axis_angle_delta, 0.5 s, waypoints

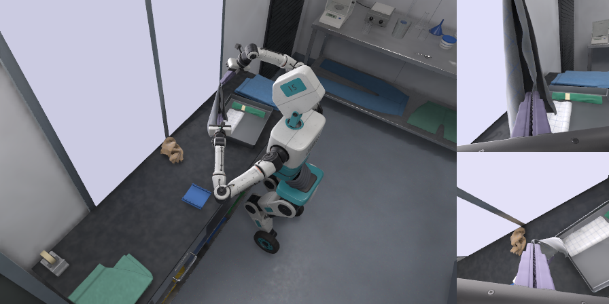R 512 60 495, 49 21 -85, -42 -80 -44, 2. L 500 91 252, 58 -79 -19, -81 -59 1, 2. Base. Camera -290 1231 1639, 33 -53 -78, -81 -58 6

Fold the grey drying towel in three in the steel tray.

right position: -0.8 -3.1 -0.3; rotation: 0.79 0.44 -0.42 9.5; gripper: 0.1
left position: -1.7 2.0 3.4; rotation: 0.74 0.60 -0.29 9.3; gripper: 0.2
base: 0.0 0.0 0.0
